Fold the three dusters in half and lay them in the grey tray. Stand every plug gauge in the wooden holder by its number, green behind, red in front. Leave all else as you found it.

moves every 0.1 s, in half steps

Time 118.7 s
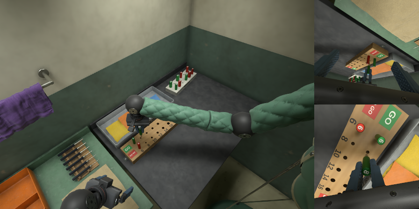C547 R473691373500600500400500502016e598656356 L459668300522582553408501538110e460560162

hold
hold
hold
hold
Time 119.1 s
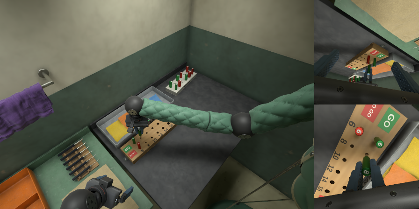C547 R473691372500600500400500502016e598656355 L459668300522582553408500538110e460560162

hold
R500502500
R500506500
R503506500
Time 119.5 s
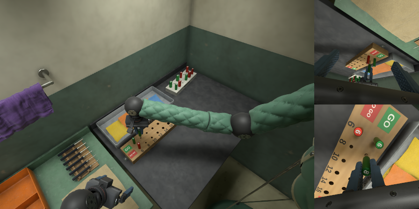C547 R473692372500600500400500502016e597656355 L459669300522582553408501538110e460560162

R503506500
R503506500
R503506500
R503510500
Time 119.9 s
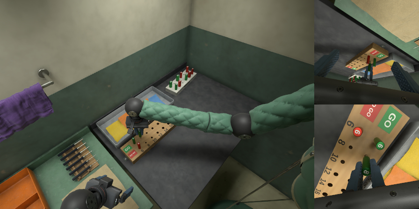C547 R473694372500600500400500502016e598656354 L459668300522582553408500538110e460560162

R503514500
R503518500
R503520500
R503514500
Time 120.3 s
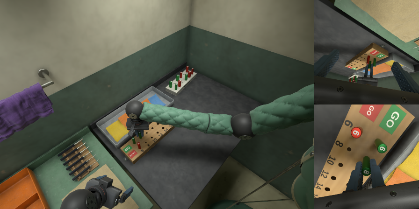C547 R473699372500600500400500502016e598656354 L459668300522582553408500538110e460560162

hold
hold
R503498500500500500523
hold
hold
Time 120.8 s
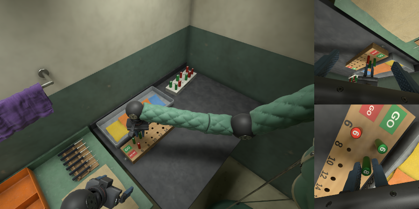C547 R473699373500600500400500502034e598656354 L459669300522582553408500538110e460560162

hold
hold
hold
R504476499
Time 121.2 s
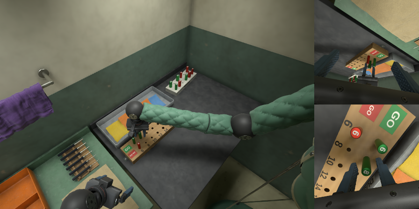C547 R473699372500600500400500502039e598656354 L459668300522582553408500538110e460560162

R504456499
R502444499
R503448500
R503466500
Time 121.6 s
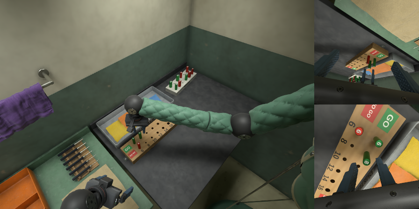C547 R473689372500600500400500502039e597656354 L459668300522582553408500538110e460560162

R503486500
hold
hold
R526492536e507496526
R549488572e526498546
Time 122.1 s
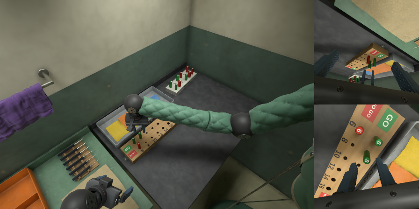C547 R474688374500600500400500502039e598656356 L459669300522582553408501538110e460560162

R563488594e536500554
R562488590e533498548
R560490588e532498546
R558490585e531494545
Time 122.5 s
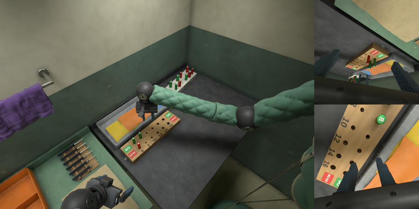C547 R486686393500600500400500502039e608657366 L459668300522582553408500538110e460560162

R558492585e531494545
R559492584e531492545
R559492587e531492545
R558492585e529490543
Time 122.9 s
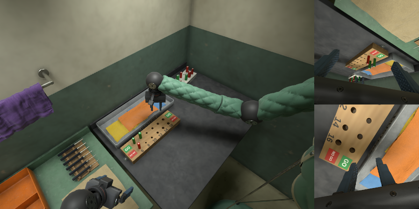C547 R497685410500600500400500502039e617656375 L459668300522582553408500538110e460560162

R559494587e529488543
R556494581
R556494584
R555494582
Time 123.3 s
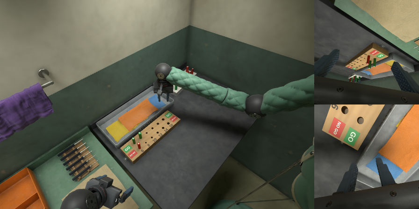C547 R509684428500600500400500502039e625655383 L459668300522582553408500538110e460560162

R556494581
R556496581
R558496582
R555496579
